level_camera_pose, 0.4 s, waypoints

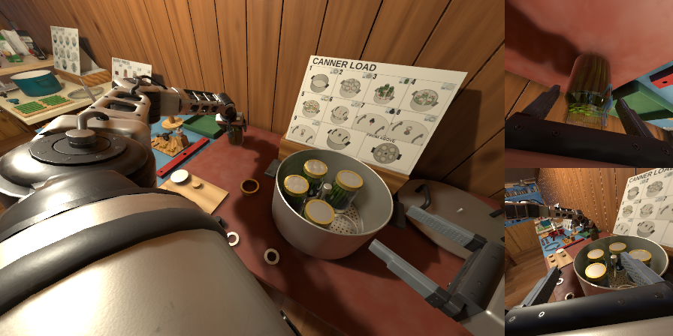R 240 264 123, -51 17 84, 85 0 52, 105. L -87 433 708, 7 82 57, -99 0 12, 96. Base. Head 49 45. Camera 519, 0 70 71, 100 0 0
R560566281449517584585500552105 L478608427507582557401500512096 B500500500 E500500

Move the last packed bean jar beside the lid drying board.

L479613430507582557401500513096
